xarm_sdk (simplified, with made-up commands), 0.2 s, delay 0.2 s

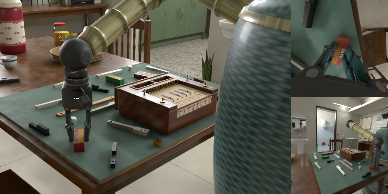R 564 184 52, 0 1 -100, 59 80 1, 29. Base. Camera -169 682 508, 64 -68 -36, -72 -70 3
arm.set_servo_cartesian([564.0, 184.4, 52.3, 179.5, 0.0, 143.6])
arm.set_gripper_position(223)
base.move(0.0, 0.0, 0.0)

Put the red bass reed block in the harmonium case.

arm.set_servo_cartesian([564.7, 181.1, 80.4, 179.6, 0.0, 141.1])
arm.set_gripper_position(179)
base.move(0.1, 0.0, 0.0)
